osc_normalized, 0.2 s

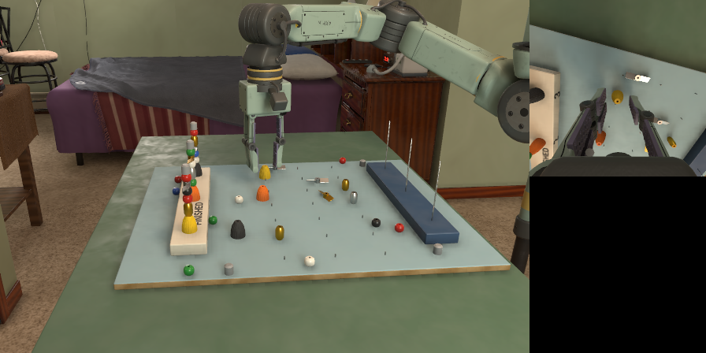R 704 -84 49, 0 0 -100, -97 -25 0, 37. Base. Camera 774 783 355, -7 -93 -37, -100 8 0

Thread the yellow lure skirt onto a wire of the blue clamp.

[0.000, -0.006, -0.063, 0.000, 0.000, 0.000, 0.38, 0.000, 0.000, 0.000]
